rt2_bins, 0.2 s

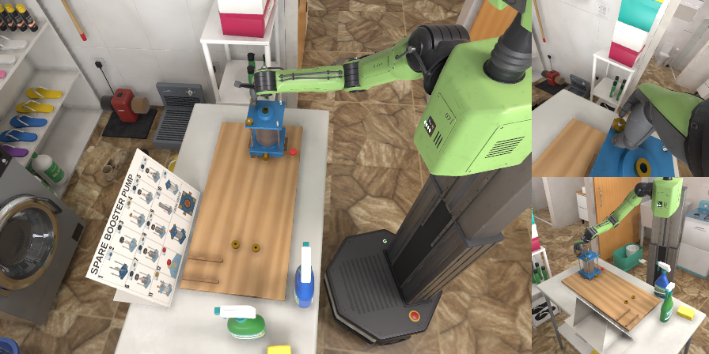R 462 -529 208, 26 -8 -96, -29 -96 0, 22, tips 11 21 124, 15 73 126, 7 44 66, -10 42 59. Base. Camera 532 426 1169, -5 -54 -84, -98 19 -7

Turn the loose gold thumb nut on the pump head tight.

0 128 128 128 128 128 128 193 129 129 128 128 127 128 127 128 131 128 127 130 128 128 128
